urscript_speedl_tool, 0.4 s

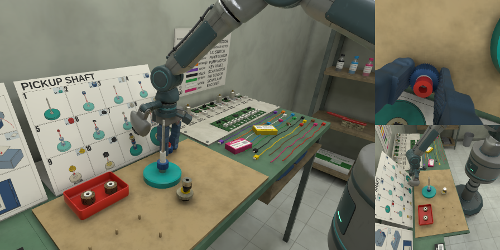R -49 426 724, 0 100 0, -60 0 -80, 30. Base. Camera 1248, 3 41 91, 100 -6 0

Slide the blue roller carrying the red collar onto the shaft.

speedl(in_tool([0.000, 0.001, -0.055, 0.00, 0.01, 0.00]), a=5)
rq_move(187)
set_base([0.000, 0.000, 0.000])
